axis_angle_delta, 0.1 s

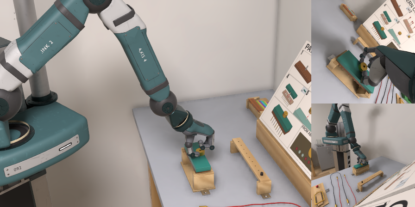R 263 489 74, 0 0 -100, 41 91 0, 5, tips 5 32 107, 30 60 107, 6 45 69. Base. Camera 1064 -380 837, -67 59 -44, 68 73 -6

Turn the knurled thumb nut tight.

position: 0.0 0.1 0.0; gripper: 0.0; thumb: 0.4 0.4 -0.1; index: -0.3 -0.3 -0.1; middle: 0.0 0.0 -0.1
base: 0.0 0.0 0.0
